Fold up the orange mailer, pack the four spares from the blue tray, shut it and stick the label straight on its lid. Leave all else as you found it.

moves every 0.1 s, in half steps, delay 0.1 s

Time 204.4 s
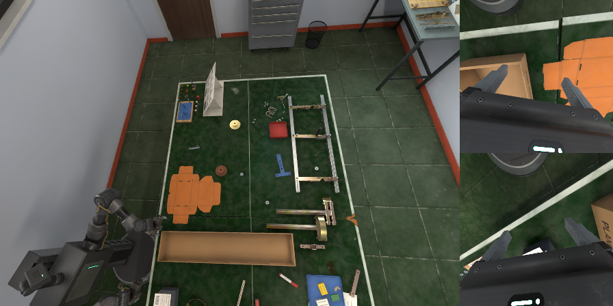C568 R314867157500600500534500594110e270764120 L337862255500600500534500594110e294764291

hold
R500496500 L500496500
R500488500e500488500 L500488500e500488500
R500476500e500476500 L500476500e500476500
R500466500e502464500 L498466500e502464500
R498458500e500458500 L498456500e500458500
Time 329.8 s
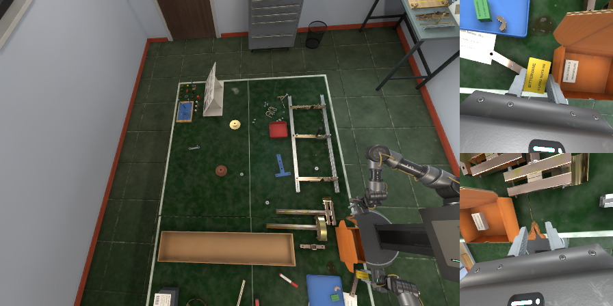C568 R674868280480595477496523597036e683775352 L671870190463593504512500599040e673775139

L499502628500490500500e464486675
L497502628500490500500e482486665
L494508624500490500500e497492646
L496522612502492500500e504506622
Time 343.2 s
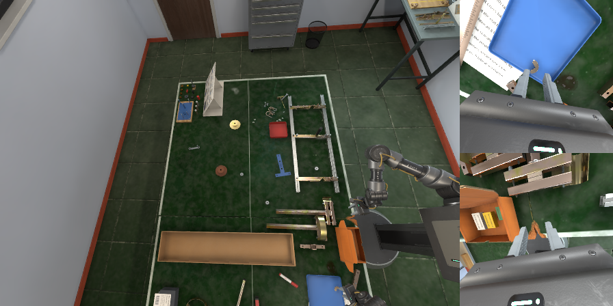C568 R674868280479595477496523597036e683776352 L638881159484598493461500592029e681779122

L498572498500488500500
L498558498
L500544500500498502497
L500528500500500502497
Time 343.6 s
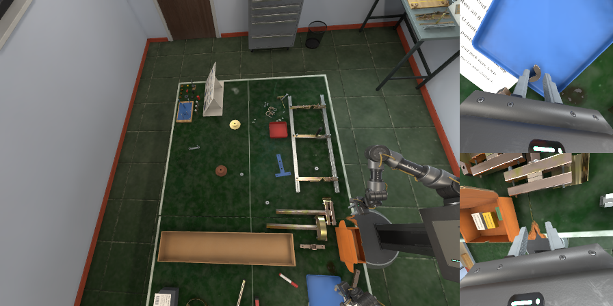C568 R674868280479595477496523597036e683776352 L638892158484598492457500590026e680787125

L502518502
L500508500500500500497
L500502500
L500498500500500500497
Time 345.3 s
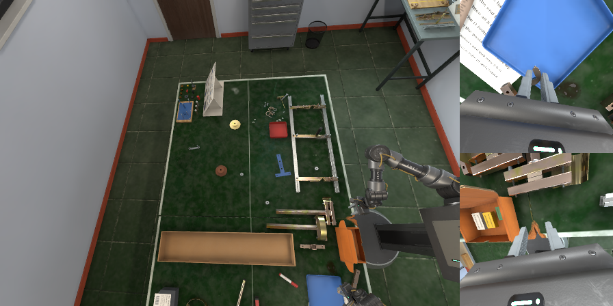C568 R674868280479595477496523597036e683776352 L638882158484598492457500590019e681782123

L502492502500500500497
L512454510500504500497
Re500500500 L531418521500510500497e505442486
L565430540500518500497e506448490
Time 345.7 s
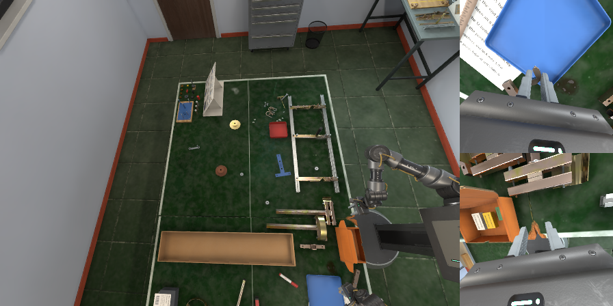C568 R674868279480595477496523597036e683776352 L641874160483598493460500592019e682776121

L596470559500528498497
L613496568500534498497
L613500574500534498500
L607502582500532498500
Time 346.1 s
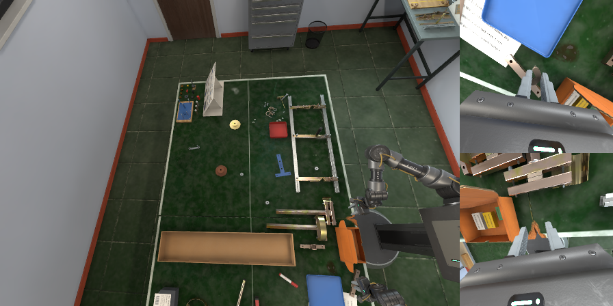C568 R674868279479595477496523597036e683776352 L664870176482598497483500599019e681773123

L594502597500528498500
L566504614500522500500e450504620
L537504627500514500497e451488650
L517502633500508498497e464478657
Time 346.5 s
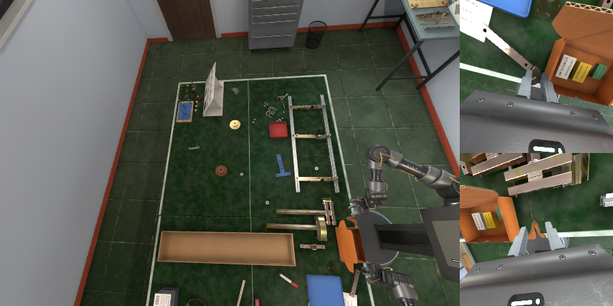C568 R674868279479595477496523597036e683776352 L675870196482598499496500600019e671774146

L509502634500506498497e477488651
L505500634500506500497
L505504630500504500497
L505510628502504500497
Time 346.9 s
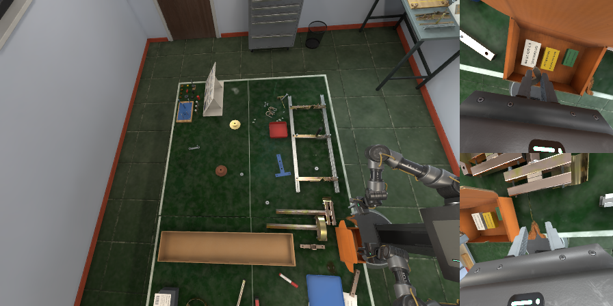C568 R674868280480595477496523597036e683776352 L677871227483598499500501600019e669773176

L504520618502504500497
L503546578
L501572534
L500582504
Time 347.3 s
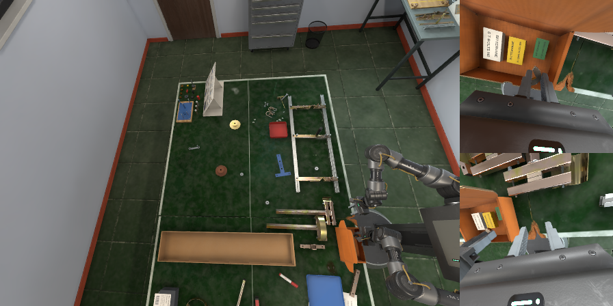C568 R674868280479595477496523597036e683776352 L677882241483599500502500600019e671782191

L500578496
L498560496
L500542500500500502510
L500522500500500500509
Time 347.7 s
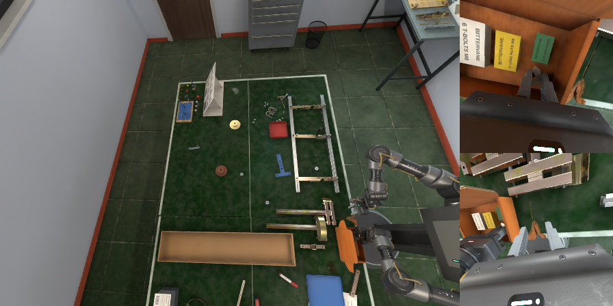C568 R674868280479595477496523597036e683776352 L677894241482598500502500600020e673792192

hold
hold
L500494498
L500464500
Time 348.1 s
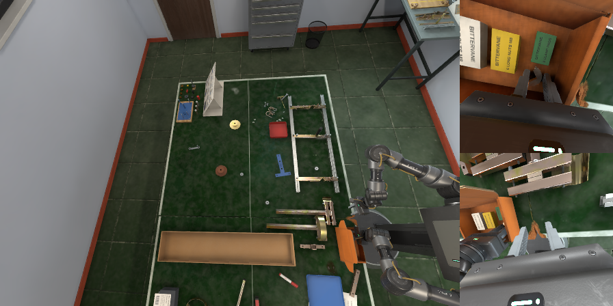C568 R674868280480595477496523597036e683776352 L677893241483599500502500600028e673793192

L500428500
L500394500
L502386500e490404496
L502422498e496430502
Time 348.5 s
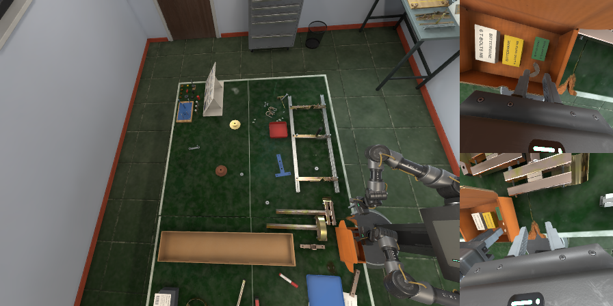C568 R674868280479595477496523597036e683776352 L677872241482598501502499600028e671778190

L502470498e500470504
L500496500
hold
R500500494502500500495 L500500494500500500497
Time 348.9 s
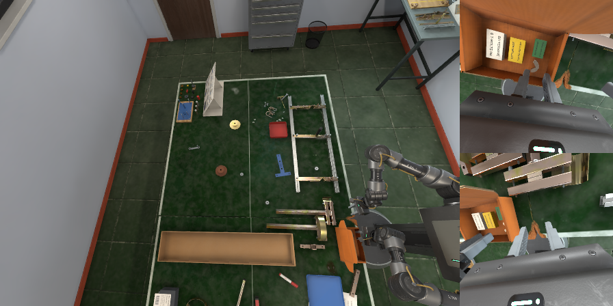C568 R674868280480595477496523597036e683776352 L677871241483599500502500600028e671774190

R503506466508502500500 L496502456500500502497
R504512434516504499490 L493502414
R501514410522504499500 L490504388500500502500
R501512408524506499496 L490504384500500502500
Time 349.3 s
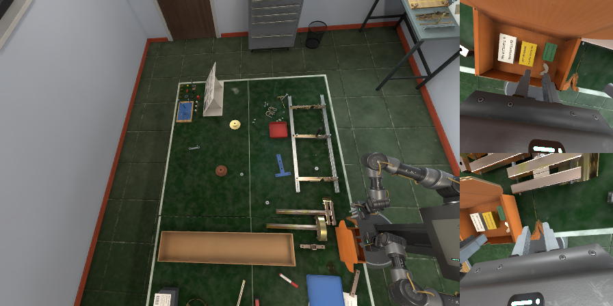C568 R675870266480597488499512599023e673775330 L676871223481598500502500600025e669774177

R501514414522506501500e462488325 L492504388500500504500e496496398
R501520430520504501500 L494504398e504492398
R496532456514502499500 L491514412498500502497
R489544478 L487528430
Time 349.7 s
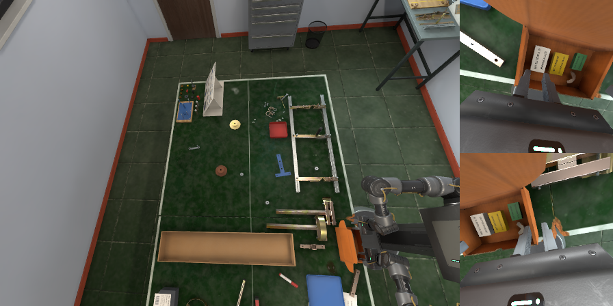C568 R674875253479598501502499600022e668775301 L674874203479598500502500600024e669774157

R490548494 L487542458
R494544502 L488548488
R500540504 L494550502
R502540502 L500550502
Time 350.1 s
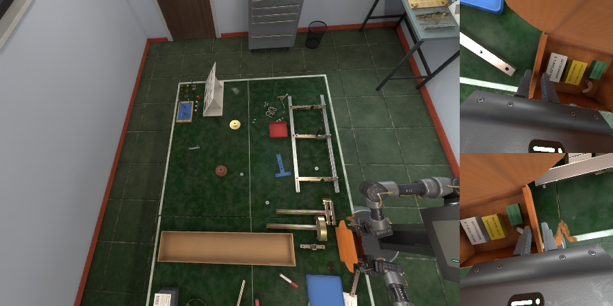C568 R673885253480598501501500600022e668783300 L672884200480598500502501600022e670782151

R502540500 L502548500
R500538500 L500544500
R498524500 L500528502
R500510500
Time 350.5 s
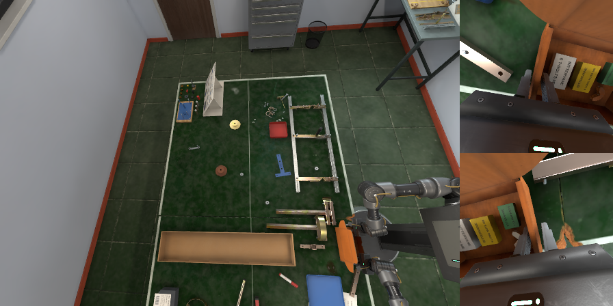C568 R673891253480598501501500600022e669789300 L672891200480598500502501600022e671789151

hold
R502498500500500502478 L502500500502500502479
hold
L500500498500500500500
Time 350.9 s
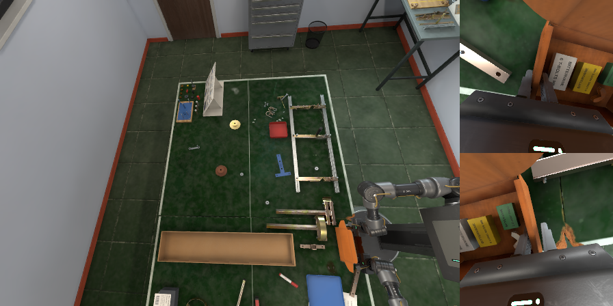C568 R673891253479598500501500600010e669789300 L672891200479598501502500600010e671790150

hold
hold
hold
R500488502 L500488500
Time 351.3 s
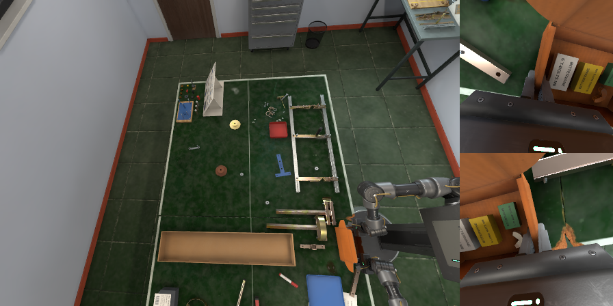C568 R673891253479598500501500600009e669789300 L672891200479598500502500600009e671790151

R500474502 L500474500
R500454500 L500452500
R502438500 L502436498
R500426500e496434498 L502426500e494432504
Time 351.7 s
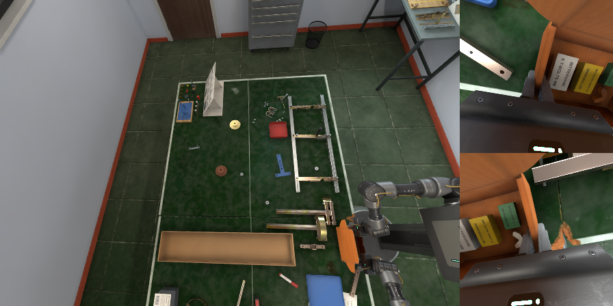C568 R673883253479598500502500600009e668783300 L672883200479598500502500600009e671783151

R500420500e498428498 L502420500
R500418500e500430500 L502416500
R500418500e504430502 L502416500
R500420500e506422504 L502418500
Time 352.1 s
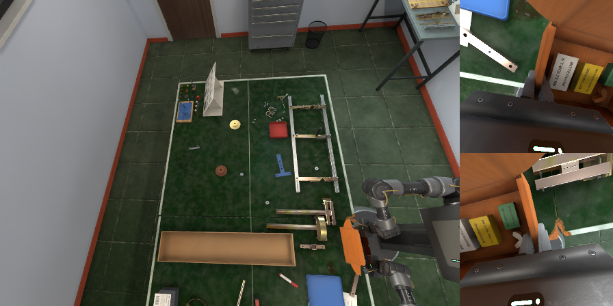C568 R673864253479598500501500600009e668768301 L672864200479598500501500600009e671767151

R502426500e512410496 L502424500
R500450500e510432496 L500450500
R502482500e506472494 L502482500
hold
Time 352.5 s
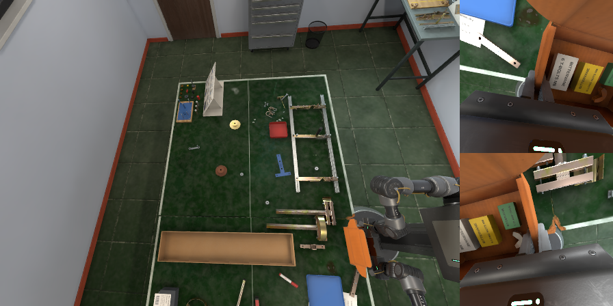C568 R674856253479598500502500600009e670756300 L673856200479598500502500600009e672759150

hold
hold
hold
hold
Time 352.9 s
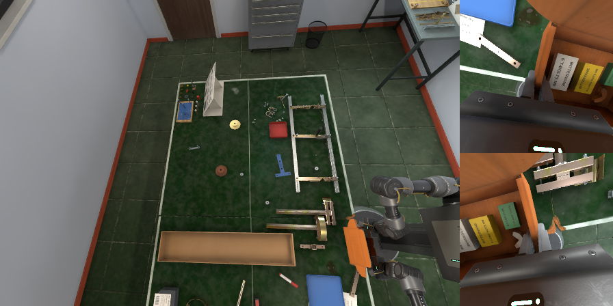C568 R673856253479598500502500600009e670756300 L672856200479598500502500600009e672759150

L502496502
hold
R500498502
hold
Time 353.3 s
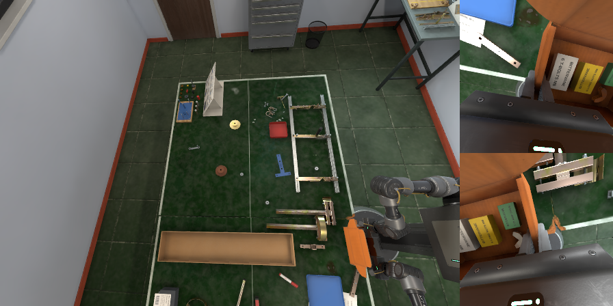C568 R673856253479598500501500600009e670756300 L672856200479598500502500600009e672758150

hold
L502498500 B500500498
B500500494
B500500487
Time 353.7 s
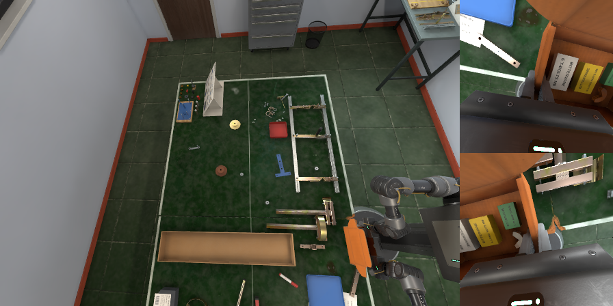C568 R673856253479598501502500600009e670756301 L672856201479598500502500600009e671758151

B500500479
L502498502500502500500 B500500471
L500498504 B500500465
B500500458
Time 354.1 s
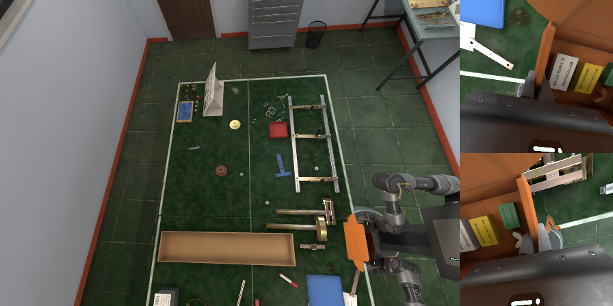C568 R676856263479598503511500599009e675756309 L669856211479598502511500599009e665759159

B500500452
B500500446
R502498502 B500500441
B500500435
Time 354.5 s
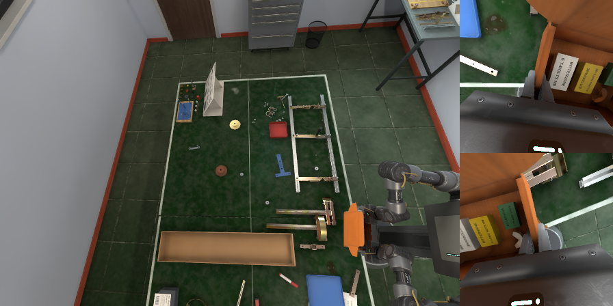C568 R681856277480598505525500597009e688756324 L667856226480598505525500597009e655759177

B500500430
L502496502 B500500426
B500500422
B500500420
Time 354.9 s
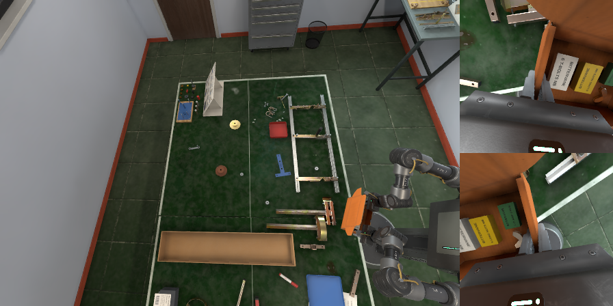C568 R692856298482598509545500589009e709756342 L668856251481598509545500589009e646758205

B500500417
R502498500 B500500415
B500500413
B500500412
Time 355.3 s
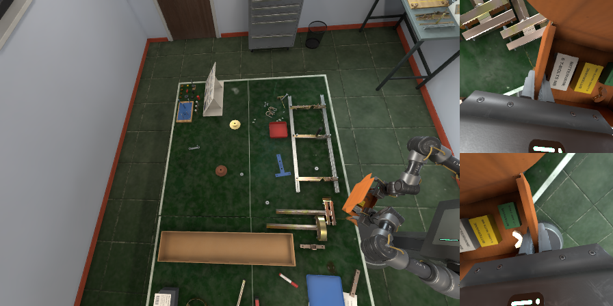C568 R710856317484598514565500576009e737756356 L675856278484598513565500576009e643758239

B500500411
B500500412
B500500412
B500500414
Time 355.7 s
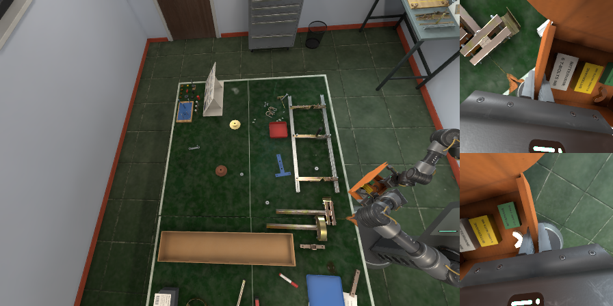C568 R737856334489598517584500554009e770756363 L692856306489598517584500554009e649758274

B500500417
B500500419
B500500422
B500500426
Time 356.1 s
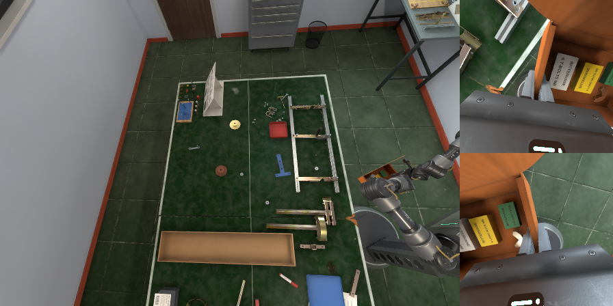C568 R758856341493598519593500536009e800756362 L709856322492598519594500535009e662758304

B500500432
L500498498 B500500436
B500500441
R498498500 B500500446
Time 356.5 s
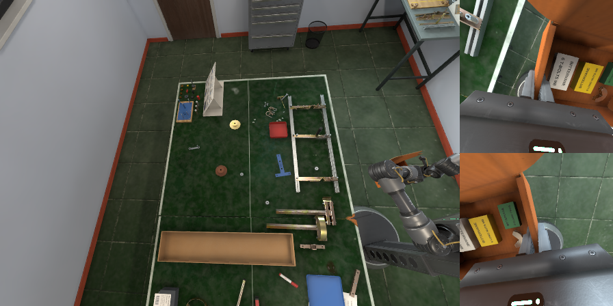C568 R778856343496598520598500518009e824756356 L726856334496598521599500517009e677759325

B500500452
B500500458
R498498498 B500500465
L498498498 B500500472
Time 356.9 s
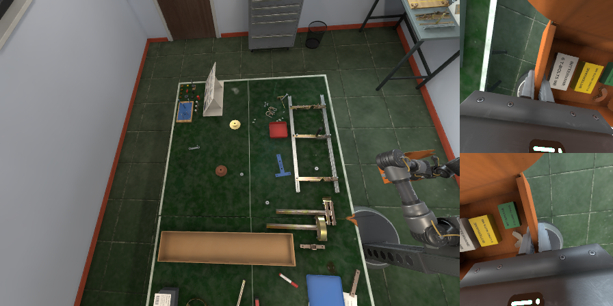C568 R793856342499598521600500504009e839756350 L740856341499598521600500504009e689759337

B500500479
L498498498 B500500487
R498498500 B500500494
B502500499
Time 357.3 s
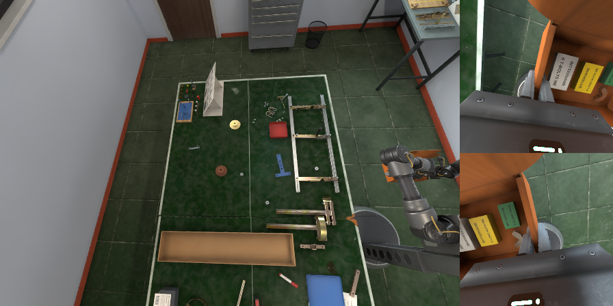C568 R796856342500598521600500501009e843756347 L744856342500598521600500500009e693759341

R498498500 B506500500
B511500499
B515500498
B520500498
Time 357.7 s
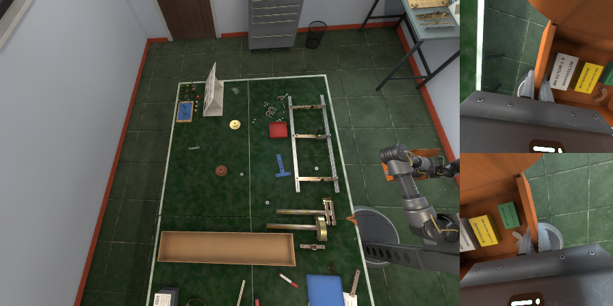C568 R796856347500598521600500501009e843756351 L744856347500598521600500500009e693759345

B525500498
B530500497
L500498500 B534500496
B538500496
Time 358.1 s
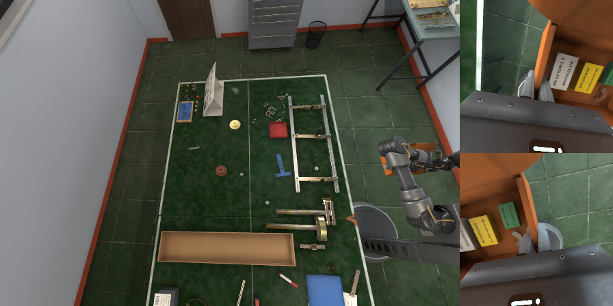C568 R797856357500598521600500500009e844756362 L744856358500598521600500500009e694759358

B543500496
B547500495
B551500495
B554500495
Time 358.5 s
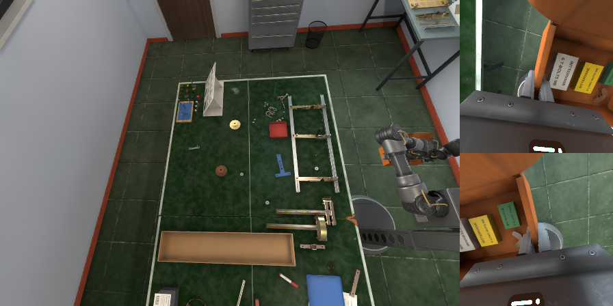C568 R798856376500598521600500499009e845756380 L745856377500598521600500498009e695758378

B558500494
B561500493
B565499493
B567499493
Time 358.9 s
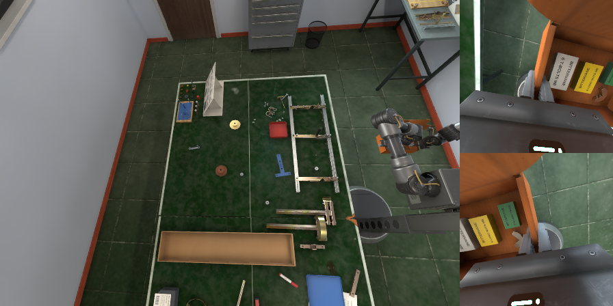C568 R800856401501598521600500497009e847756404 L747856403501598521600500496009e697758405

B569499494
B572500495
B573500494
B575499493
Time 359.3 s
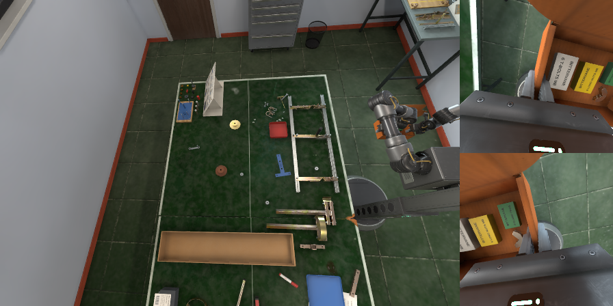C568 R803856434501598521600500495009e850756433 L750856437501598521600500494009e699758436

B576499491
B578499493
B579500494
B579500493
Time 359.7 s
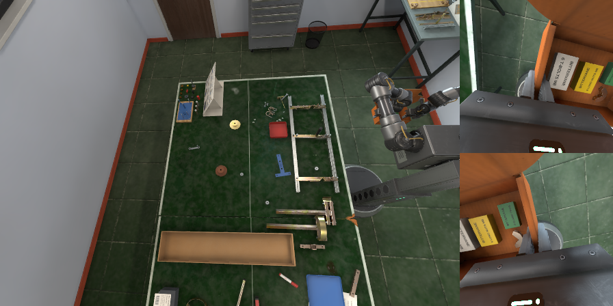C568 R806856462502598521600500493009e853756463 L754856466501598521600500492009e703759469

B579499492
B579499491
B578499493
B578500494
